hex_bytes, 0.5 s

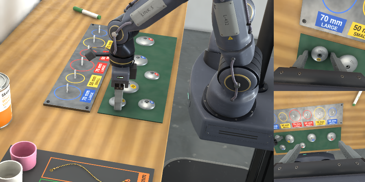R 8 451 1400, 0 100 0, 15 0 99, 110. L 6 714 1064, 0 100 0, -2 0 100, 64. Camera 727, 5 54 84, 100 -9 0

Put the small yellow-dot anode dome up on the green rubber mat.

8008008008008008000007FB80849D80080080069F
